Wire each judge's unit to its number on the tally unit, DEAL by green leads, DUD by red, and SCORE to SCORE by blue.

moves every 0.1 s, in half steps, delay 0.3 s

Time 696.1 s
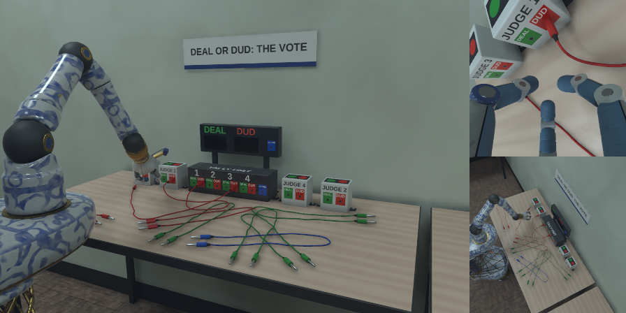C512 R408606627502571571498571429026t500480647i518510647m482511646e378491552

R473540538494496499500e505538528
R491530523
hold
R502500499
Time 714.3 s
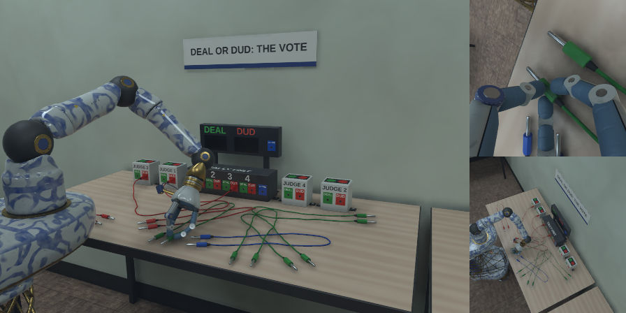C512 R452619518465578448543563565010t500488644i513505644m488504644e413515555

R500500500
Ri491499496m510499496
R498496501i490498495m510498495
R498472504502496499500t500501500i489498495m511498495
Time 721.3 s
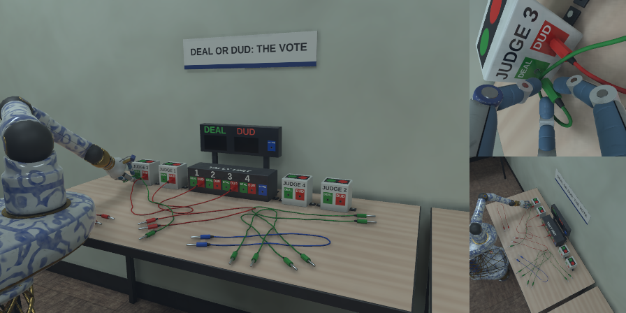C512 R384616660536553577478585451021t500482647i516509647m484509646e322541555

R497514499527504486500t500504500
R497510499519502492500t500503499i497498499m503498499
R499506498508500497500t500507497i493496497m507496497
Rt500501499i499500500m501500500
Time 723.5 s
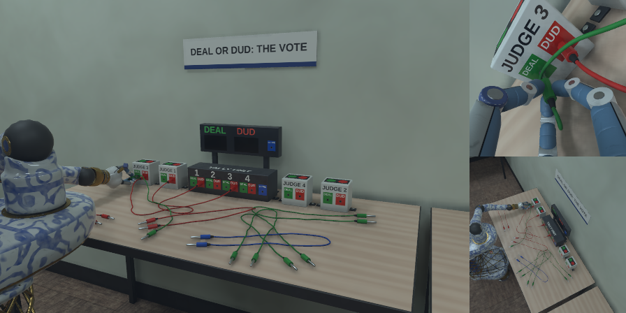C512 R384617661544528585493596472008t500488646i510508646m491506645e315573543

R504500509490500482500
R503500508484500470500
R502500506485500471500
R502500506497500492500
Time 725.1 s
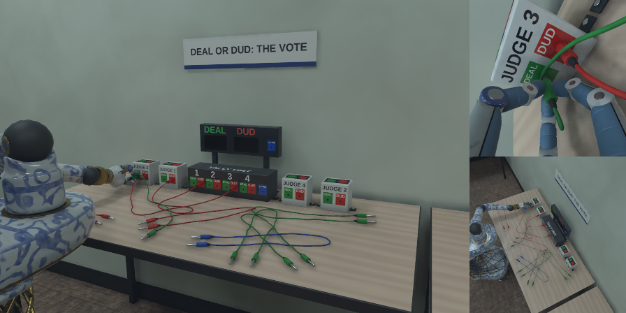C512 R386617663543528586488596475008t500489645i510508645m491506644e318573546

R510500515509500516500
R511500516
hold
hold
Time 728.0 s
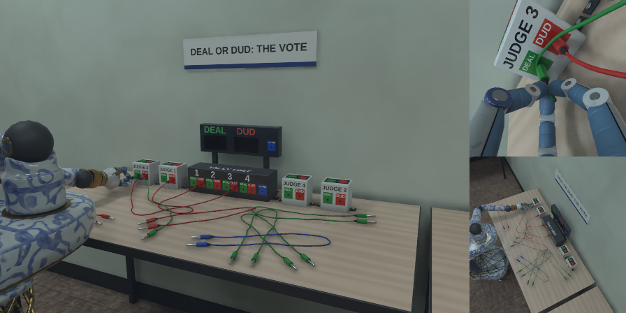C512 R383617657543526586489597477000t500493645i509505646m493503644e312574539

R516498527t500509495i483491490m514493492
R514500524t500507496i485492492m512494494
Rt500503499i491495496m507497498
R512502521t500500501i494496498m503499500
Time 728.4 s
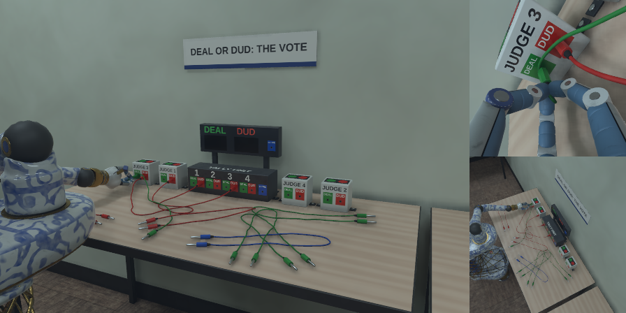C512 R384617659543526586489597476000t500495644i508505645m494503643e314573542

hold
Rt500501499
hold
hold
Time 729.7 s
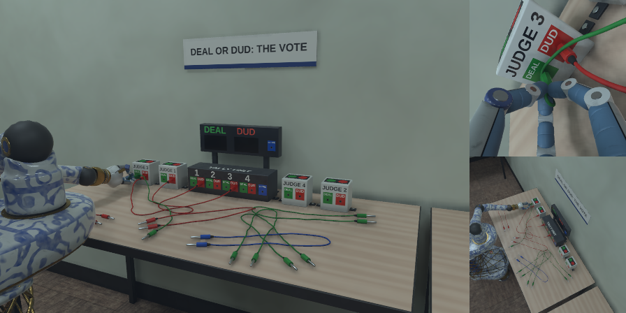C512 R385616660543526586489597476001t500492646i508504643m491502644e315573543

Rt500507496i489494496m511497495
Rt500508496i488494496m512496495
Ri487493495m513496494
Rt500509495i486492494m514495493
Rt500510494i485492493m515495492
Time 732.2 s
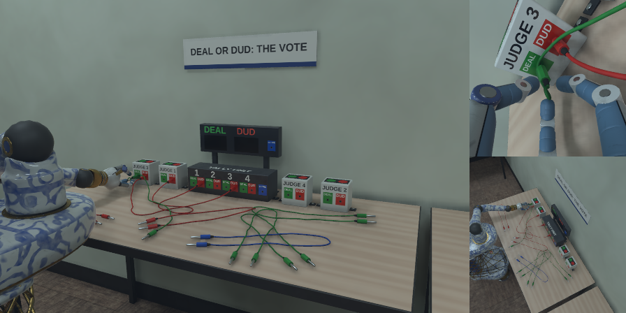C512 R382617655543526587489597477025t500480647i518510647m482510647e311574538

R510474452477530516500
R532476458465544524500
R547476470462550529500
R558478482463552535500
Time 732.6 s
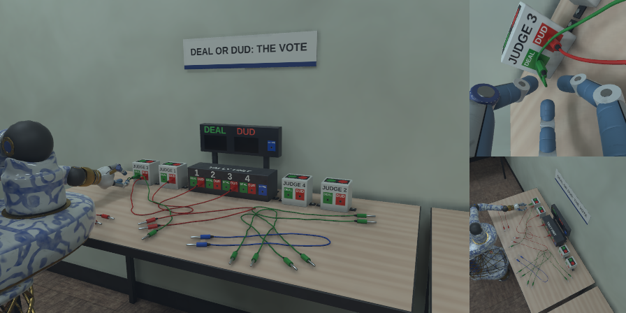C512 R381613645549534580481594471026t500479647i518510647m482510647e305560536

R563480488467552537500e610368572
R557488495474542533500e601422559
R544504504484528523500e579466545
R530510508492514513500e553492531
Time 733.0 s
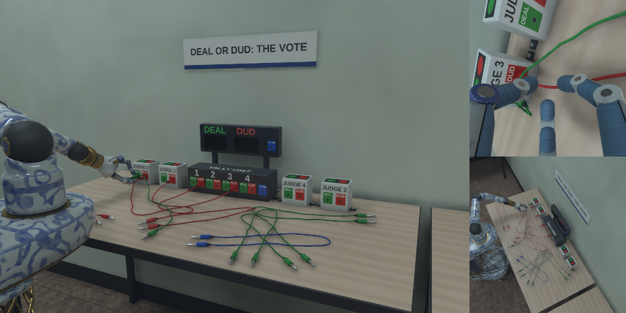C512 R392610639561564546448577462026t500479647i518511647m482510647e320526551

R513506505496506505500
hold
hold
hold
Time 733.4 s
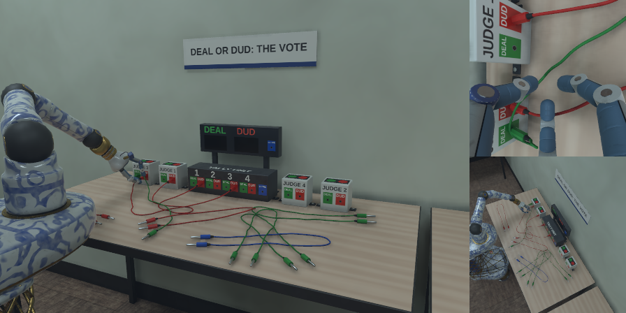C512 R399612640559574532435567465026t500479647i518510647m482510647e332522558

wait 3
R500500500
hold
hold
R508492480500510500500
R518484459501524502500
R527480440501538502500
R534480426498548501500
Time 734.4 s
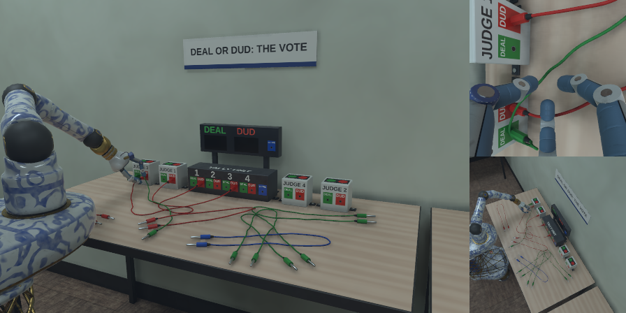C512 R399612639559574532435567465026t500479647i518510647m482510647e331522557

R536484419498556501500
R536490419498562501500
R539494419498566501500e512518514
R538496421498566501500e520520518
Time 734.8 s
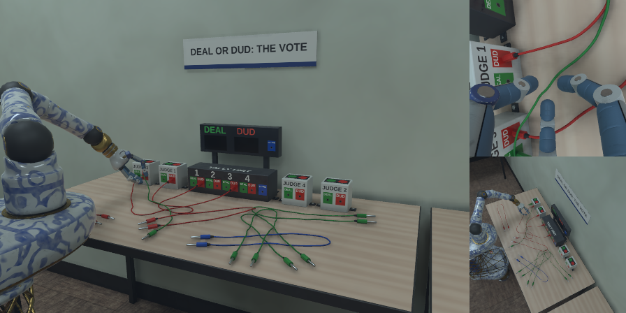C512 R405608625565575513426566486026t500479647i518510647m482510647e330520556

R538498421498566501500e529516521
R539498422498568501500e539514524
R539500422499570503500e548514528
R540500424499568503500
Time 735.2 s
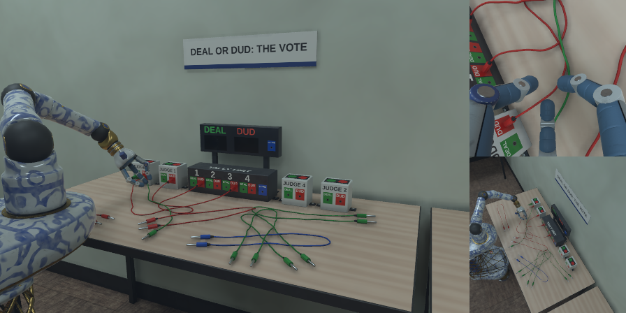C512 R413607607563576482427565522026t500479647i518511647m482510647e333523559

R540500424501568502500
R539500422500568500500
R539500420498568501500e566508522
R540500421499568503500e569508518
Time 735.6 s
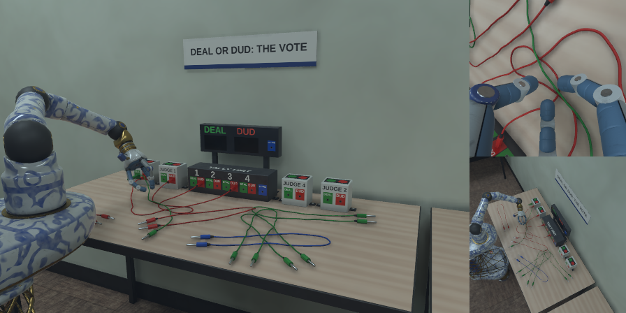C512 R421606590545577455446564554026t500479647i518510647m482510647e344525564

R542500420501566502500
R541500416501564502500
R540500414501562502500
R539502412500560500500e576500504
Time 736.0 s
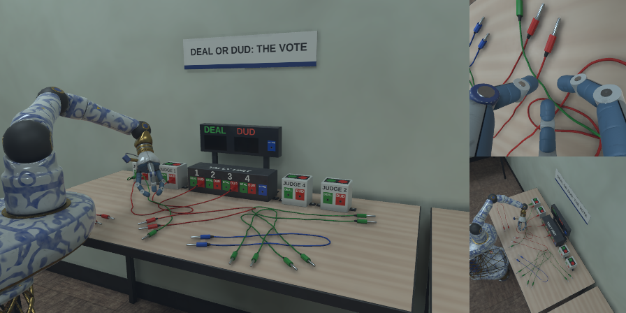C512 R428607572517577439479564574026t500479647i518510647m482510647e359526568

R538510411500556500500e572508502
R530518414500548500500e568510499
R511532434500532500500e542516500
R493540458500516500500
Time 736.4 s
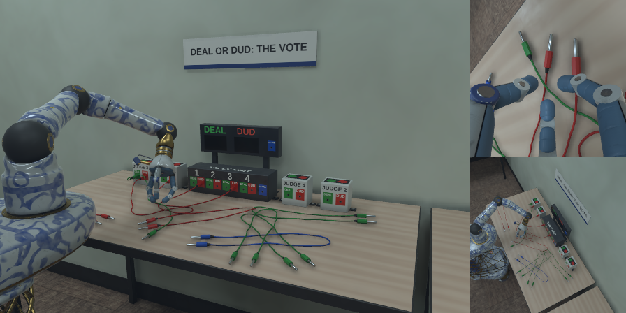C512 R436607553488577438514563576026t500479647i518510647m482510647e376526569

R491528480
hold
hold
hold
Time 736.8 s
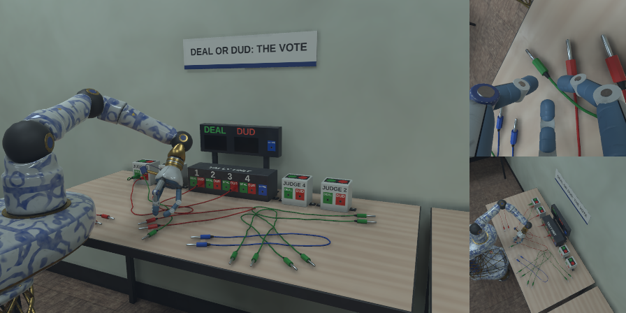C512 R437614541475577442530563572026t500479647i518510647m482510647e381529569

R497514478502508499500
R492528457501516497500
R490534451499516498500
R492532457500514500500
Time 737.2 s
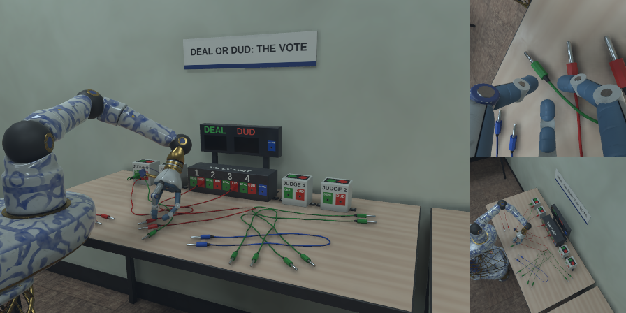C512 R437615541475578442530563572026t500479647i518511647m482510647e382529569

R494526470e508516502
R494520485
R497514495m500501500
R498512497t500503500i499502501m502501501
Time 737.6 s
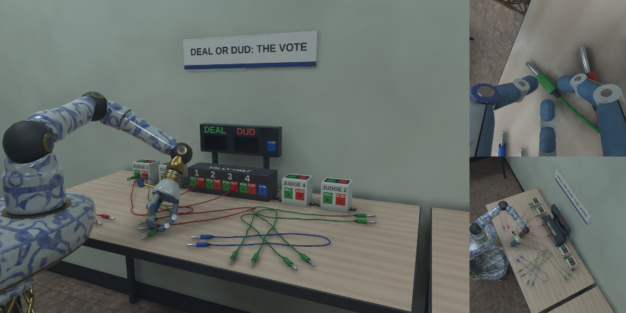C512 R435622531469578446538563568025t500479647i518510647m482510647e385532569

Rt500503499i497501500m503502500
R497508499t500507497i493500498m507500498
R499508498t500509496i490498496m510498496
R499508498t500509496i490498496m510498496
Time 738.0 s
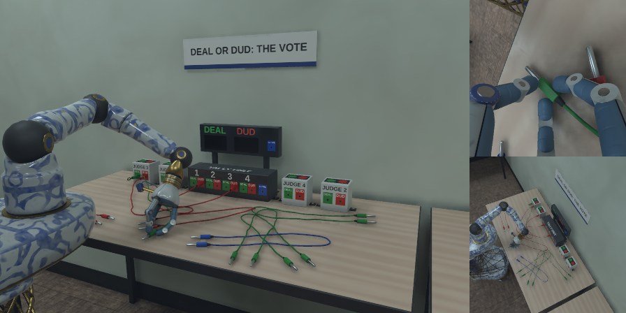C512 R435624530469578446539562568019t500480647i515505645m485505645e385532569

Rt500507497
R500504500m509499497
R500496500
R500484500
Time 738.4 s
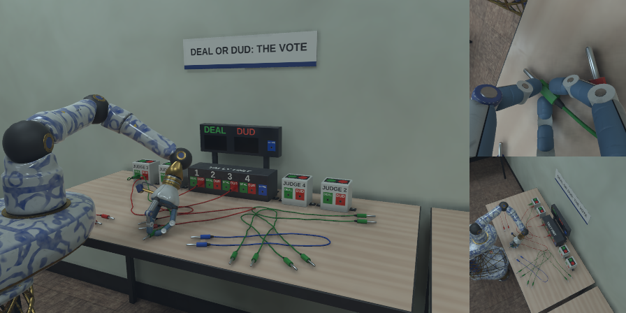C512 R435624530469578446539563568012t500484645i512503643m487503644e385533569

R499468498t500505498m510498496
R499458498t500501500i490497495m510497495
R498470501m511497495
Ri489497495
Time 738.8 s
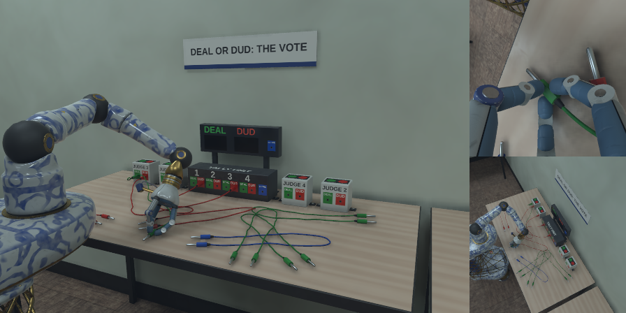C512 R435622529469578446539563568010t500488643i512504644m487504644e385530569

Ri489498495
hold
R502496499i488498494m511497494
R502474503500496500500m512497494e486492500
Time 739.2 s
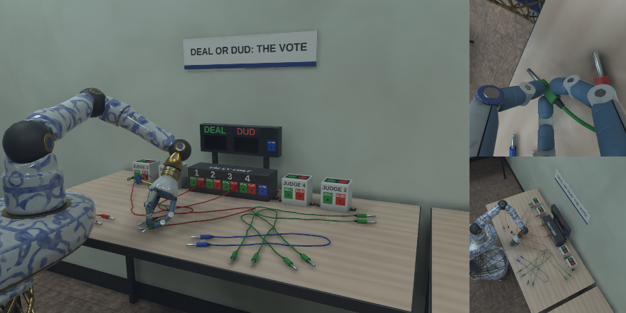C512 R435617530469578446539562568010t500488644i512504644m487504644e384527569

R504454509500488500500
R515454529497466499500i487497494
R530466550496444501500
R535480561496434501500i487498494m513497494e451500502
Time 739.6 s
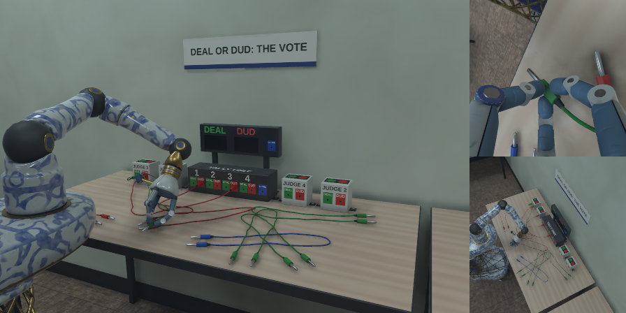C512 R435613530470578445537562569010t500488644i512504644m487504644e381525568

R536490563496428501500e448504502
R535496561497426499500e447504500
R534498559497424499500m513498493e443494495
R533498555497422499500e444492493
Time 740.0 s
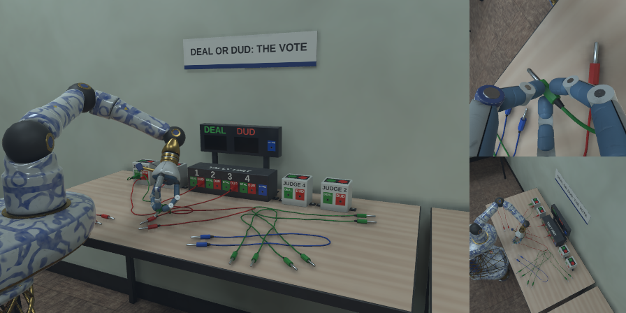C512 R441607539491577437511564576010t500488644i512504644m487504644e374524569

R532500553497420499500m514498493
R531500552498420497500i487498493
R530500550498420497500
R530500550498422497500i486498493
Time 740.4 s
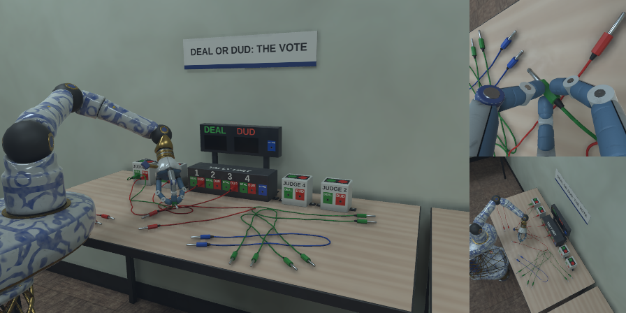C512 R450606553531575442464566566010t500488644i512504644m487504644e361522567

R531500549501420497500
R533500548501420497500t500500501
R535502547501420497500i486499493
R536504545501422497500
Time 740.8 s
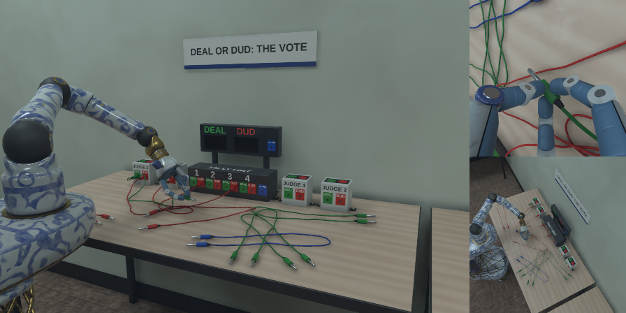C512 R458606565559574468434568534010t500488644i512504644m487504644e356514564

R537502547501422497500
R538502549502422496500m514499493e617444468
R540502550503422498500e633452460
R544502553504422499500
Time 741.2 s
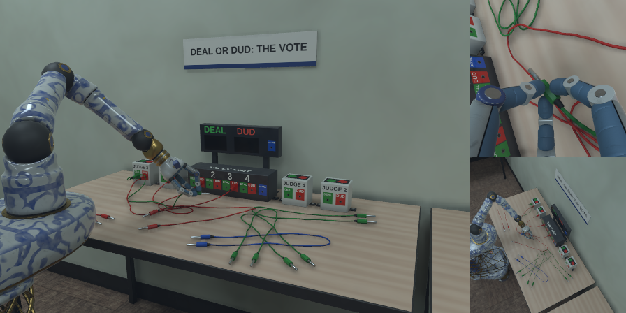C512 R466607577569573506428569491010t500488645i512504644m487504644e369503560

R543506555504424499500m515498493
R543516555504430499500i486498493
R540526555503436501500
R534536549503458501500
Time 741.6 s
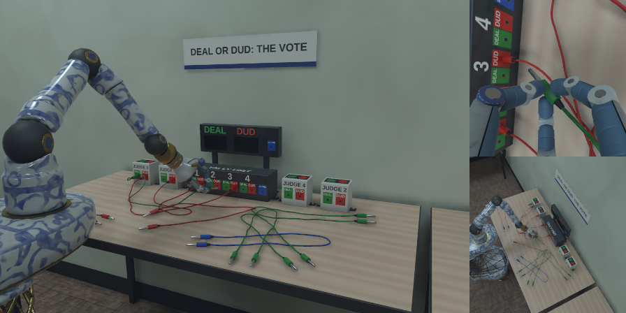C512 R474607590555571543445570455010t500488645i512505644m487505644e397497551

R527538540
R513526523501496502500m515498492
hold
hold
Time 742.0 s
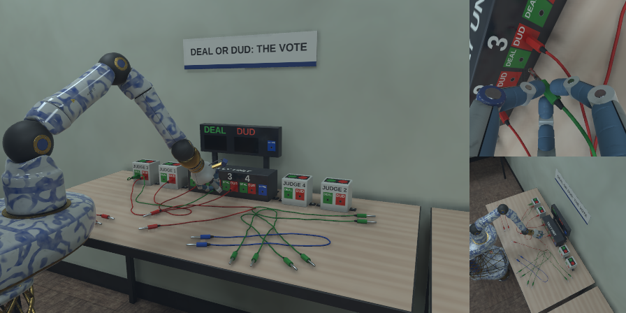C512 R481613603536570562466572439010t500488645i512505644m487505644e413505549

R500500500t500499500i486499493m515499493
R501500502502500499500
R501498509502498492500
R501496516500496483500
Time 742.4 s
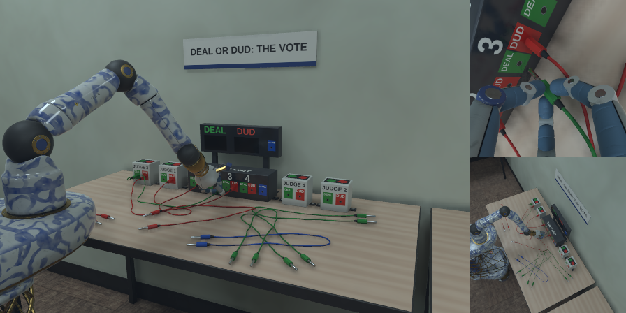C512 R482616604535570562466571439010t500488645i512505644m487505644e414507549

R505496518496496481500
R505498518494498485500
R505500518496500491500
R506498515
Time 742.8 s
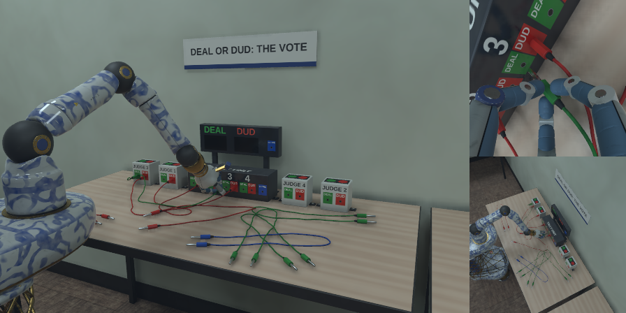C512 R483615607539567563474574438010t500487644i512505644m488505644e410509553

R505500511
R504500509t500505497i490496495m510496495
hold
R501498502
